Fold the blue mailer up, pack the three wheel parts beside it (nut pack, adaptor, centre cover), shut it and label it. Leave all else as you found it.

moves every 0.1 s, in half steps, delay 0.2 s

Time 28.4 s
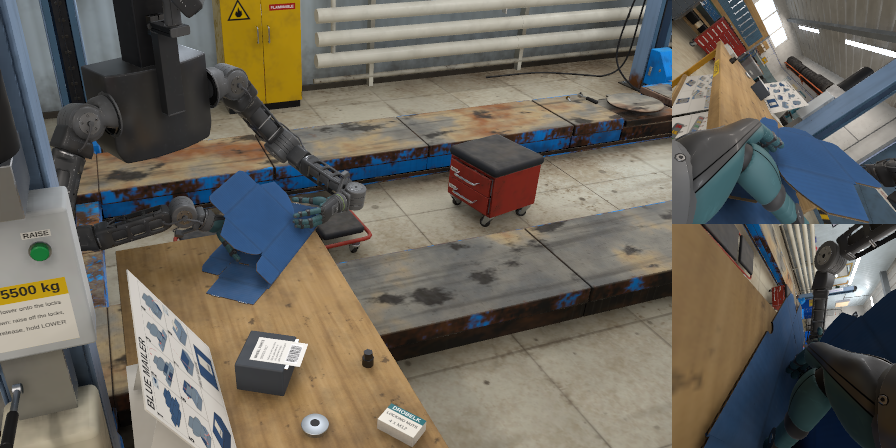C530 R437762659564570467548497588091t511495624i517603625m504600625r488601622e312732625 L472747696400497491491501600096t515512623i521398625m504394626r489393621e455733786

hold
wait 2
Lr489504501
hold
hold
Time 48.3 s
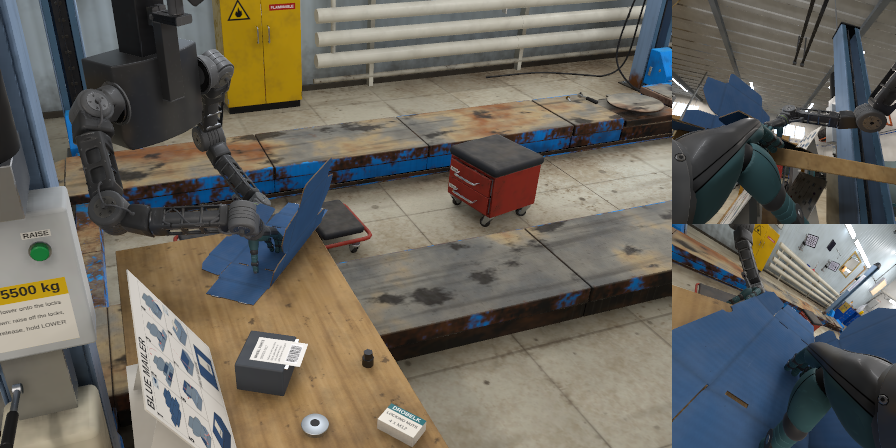C530 R451761644507600498537499593096t515491623i521606624m504604625r488607622e354715629 L424772707461529413453575546096t515512623i521397625m503398626r488393621e383741823

Rm500492503 L518450462514496484500m502493498e521502506
Rm501495503 L529452462516500485500m502494498
Rm502496503 L538460465518502485500m501496499r500496499
Rm503497502 L547472470519500488500m500501500r499495499
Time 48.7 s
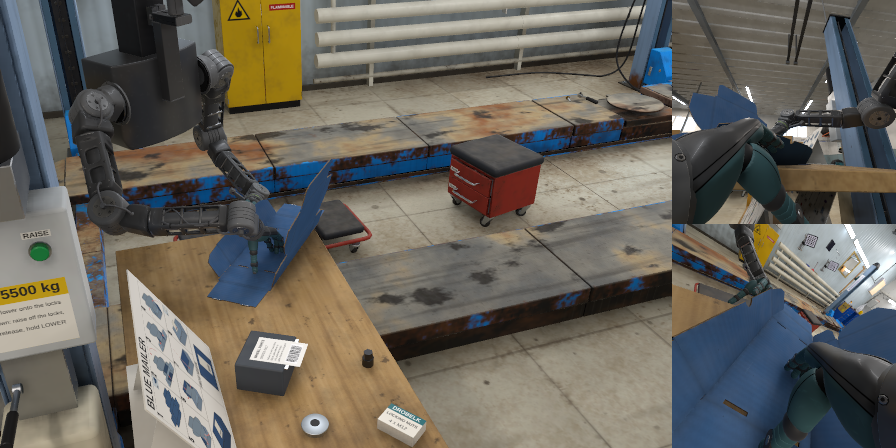C530 R451761644508600498537499593096t516491623i521606624m502601625r488607622e354715629 L427761700468539414460577550096t515512623i521397625m504393625r488397623e387741824

Rm503498502 L552486474516498491500m499502501r499495499
Rm503499502 L553500477516496491500r498494498
L547508481516494491500r497494498
Rm503500502 L529508489510494495500m500501500
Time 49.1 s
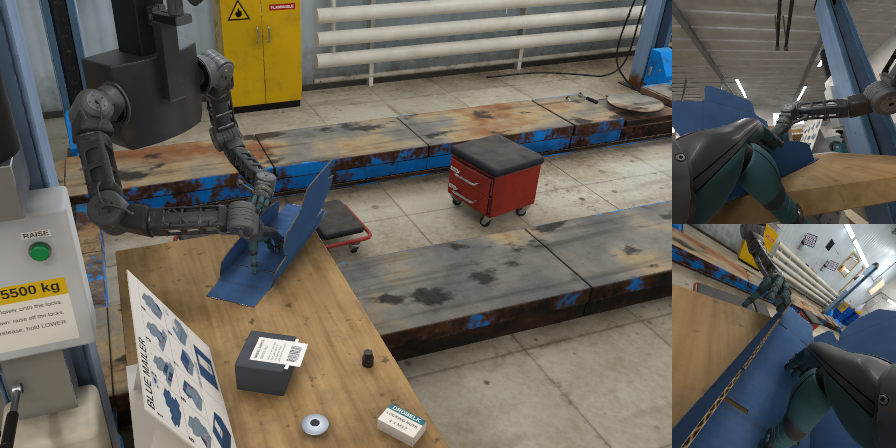C530 R452761644508600498538499593096t516492623i521606624m503602626r488607622e354715629 L436757694471551419466573559096t515512623i521397625m504393625r490396623e404742825

R490528503t499499500m503500502 L511506500
Rt499500500m503501502 Lr495497499
hold
Rm503501501 Lr495499499
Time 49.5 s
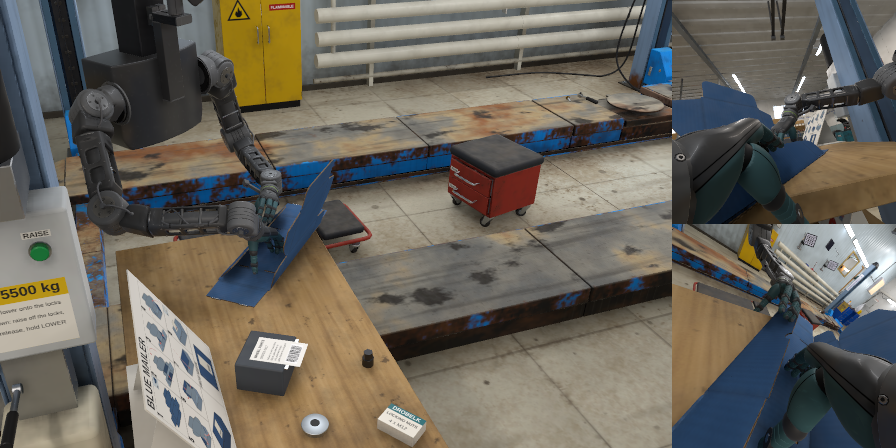C530 R452761643508600498538499593096t516492624i521606624m504604626r488607622e354715629 L441758691475557421467571562096t515512623i521397625m504394625r489391621e409742825

Lr496499500
Rm502501501 Lr496500500
Rm502502501
Lr497501500
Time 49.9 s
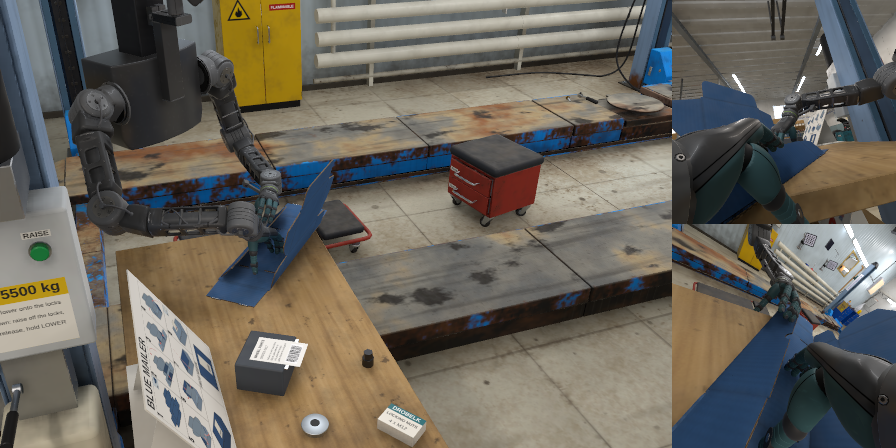C530 R452761643508600498538499592096t516493624i521606624m504605626r488607622e354715629 L441758691475557422467571562096t515512623i521397625m504394625r487391621e409742825

Rt499500500
Rm502503501 Lr498501501
Lr498502501
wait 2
Rm503503501 Lr498502501
Lr499503501
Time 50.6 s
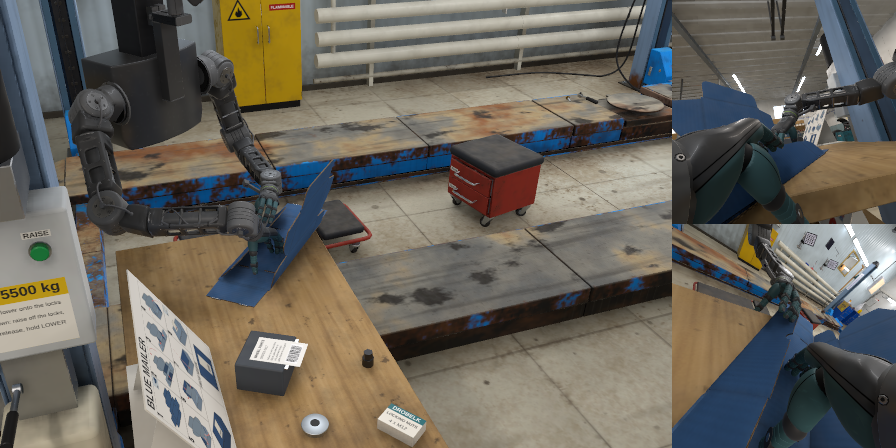C530 R451761643507600498538499592096t516493624i521606624m504605625r488607622e354715629 L442758691475557421467571562096t515512623i521396625m504394625r487392621e409742825

Rm503504501
hold
Lr498504501
hold
Rm502504500
Lr498504501
hold
Rm502504501
Lr498504501
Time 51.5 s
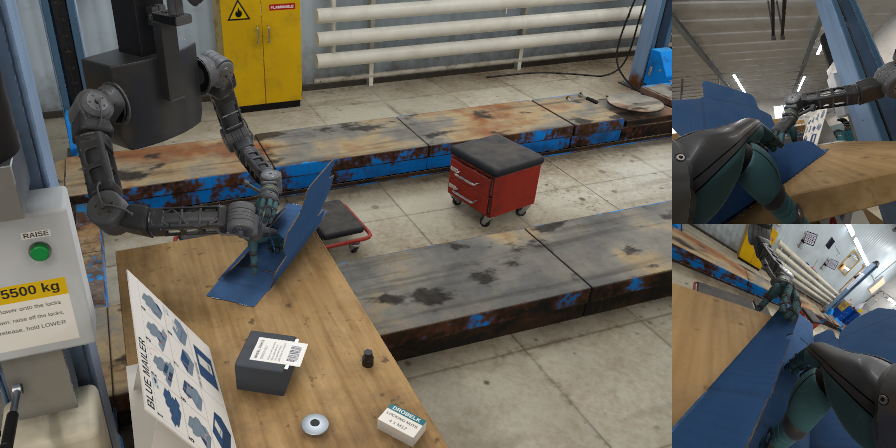C530 R451761643507600498538499592096t516493624i521606624m504606625r488607622e354715629 L442758691476557421467571562096t515512623i521396625m504394625r488393621e409742825

hold
hold
Rm502505501
Lr498504501
hold
hold
Rm501505500 L498504506502500501500r498505502
hold
hold
Rt500499499
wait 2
Rt501500501
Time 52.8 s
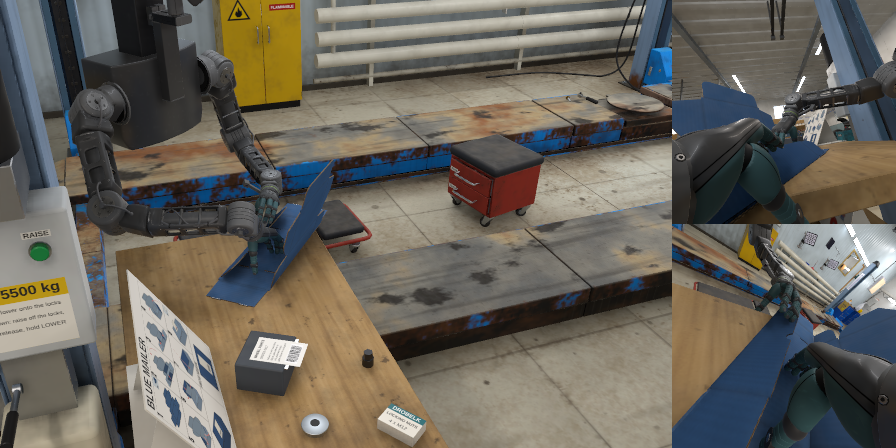C530 R451761643507600498538499593096t515493623i521606624m504606625r488607622e354715629 L442758691476557421467571562096t515512623i521396625m504394625r488393622e409742825

hold
Lr498505501
Rt501500500
Rt501499499
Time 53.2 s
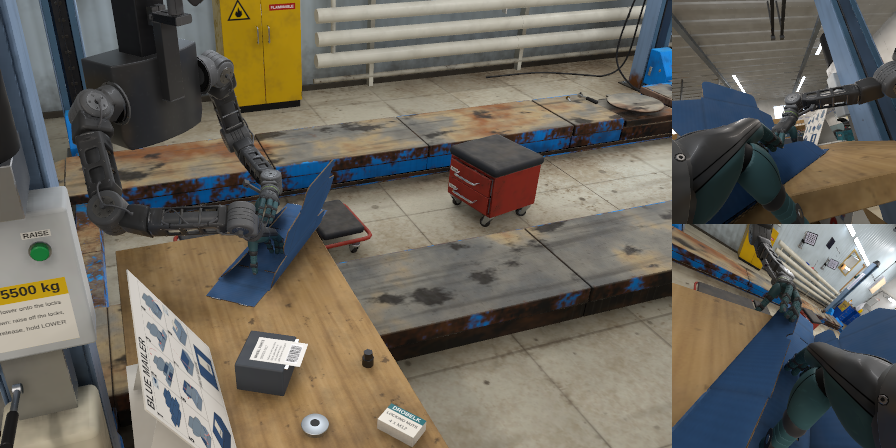C530 R451761643507600498538500593096t515493624i521606624m504606625r488607622e354714629 L442758691476557421467571562096t515512623i521396625m504394625r488393622e409742825

hold
hold
Lr498504501
hold
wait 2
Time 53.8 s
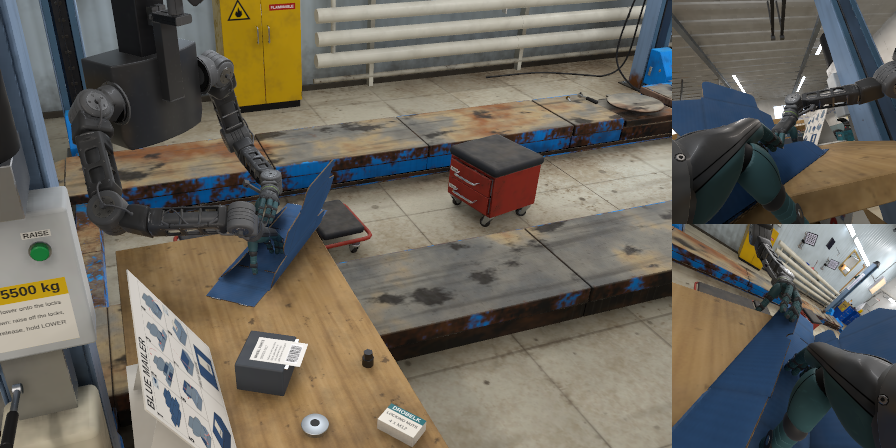C530 R451761642507600498538499593096t516492623i521606624m504606625r488607622e354715629 L442758691476557422467571562096t515512623i521396625m504394625r488394622e409742825

hold
Rm502504501
hold
hold
hold
Rt501500500
hold
hold
hold
Lr498505501
hold
Rm501505501
hold
hold
Rt501500500 Lr498503501
hold
hold
hold
Rm502505500
hold
hold
hold
Lr498503501
hold
hold
Lr498502501
hold
Rm502504500
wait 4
L493500514502500501500
L480494548508500496500
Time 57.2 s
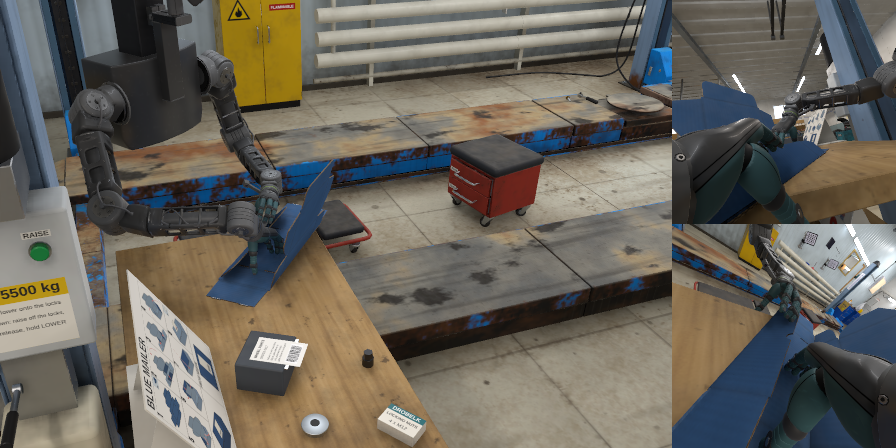C530 R451761643507600498538499593096t516492623i521606624m504607625r488607622e354715629 L442758691476557422467571562096t515512623i521396625m504394625r488393622e409742825

Rm501504501 L469490578512500491500
L465496589512500490500e490448586
L467506584512500491500r499500500e480450573
L481516576512500491500e472456558
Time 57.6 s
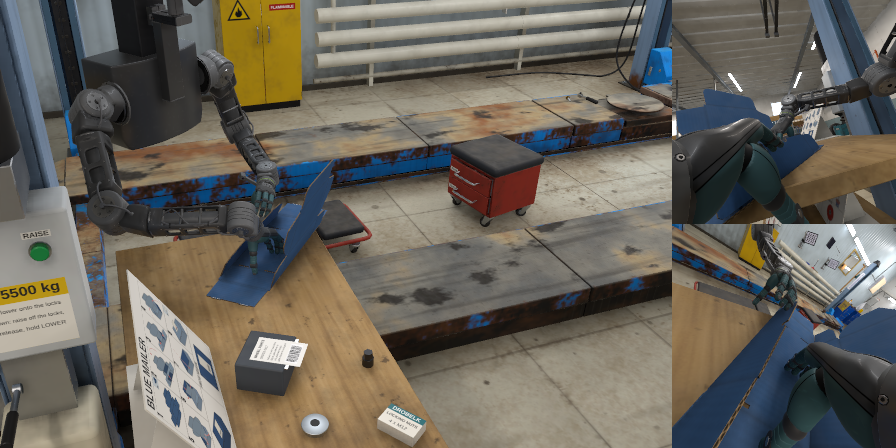C530 R451761643507600498538499593096t516492623i521606624m504606625r488607622e354714629 L437757705479564426471569567096t515512623i521396625m504394625r486395622e407734839

L493522572510500491500r501498499e473462545
Rm502504501 L508528567509500493500r502498499e476470536
L514528556511500493500e481478523
L509518533e491488512
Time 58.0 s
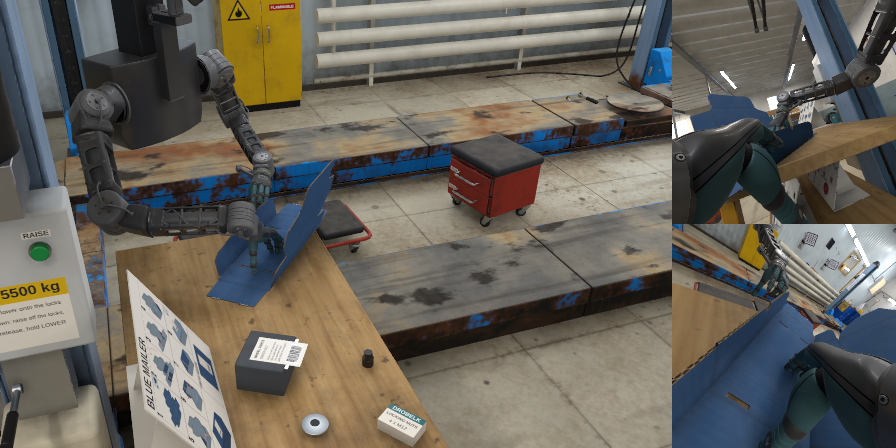C530 R451761643507600498538499593096t516492623i521606624m504606625r488607622e354715629 L435761720484570431475565572096t515512623i521396625m504394625r487394622e401725850

Le499496504
hold
Rt500501500
Rt499500500
